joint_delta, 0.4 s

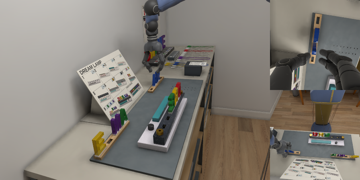R joints 112 47 -124 102 -70 11 -41, 763 -365 989, -2 0 -100, -100 -7 1, 26, tips 0 -25 176, 15 23 178, -15 23 178. Torso joints 752. Base. Camera 373 836 1392, 37 -84 -39, -92 -37 -9

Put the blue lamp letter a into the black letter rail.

R493502496498510489517499t500500500i500499500m500500500 B500500500
